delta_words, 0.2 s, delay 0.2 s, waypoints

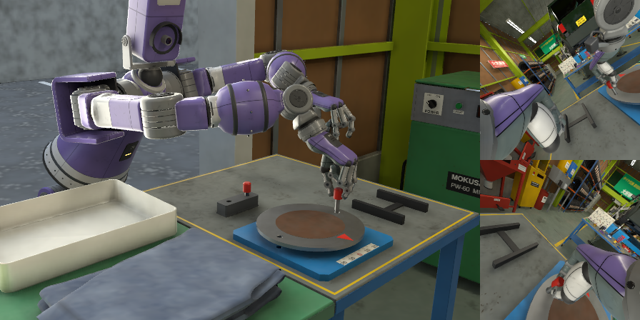R 225 418 1118, 2 100 -2, 86 -2 -51, 6, tips 17 32 124, 15 62 125, 7 45 63, -10 43 56. L 251 352 1337, 30 91 -28, -67 41 62, 0, tips 22 -44 80, 17 -49 125, 6 -44 75, -11 -71 121. Base. Camera 505, 0 30 96, 100 -1 0

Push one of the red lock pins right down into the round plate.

R down 24 tipaway 1 tipleft 1 close 6t501512497i502489497m500500501r500499501 L near 1t501500500i500501500m500500500r500500500 B500500500
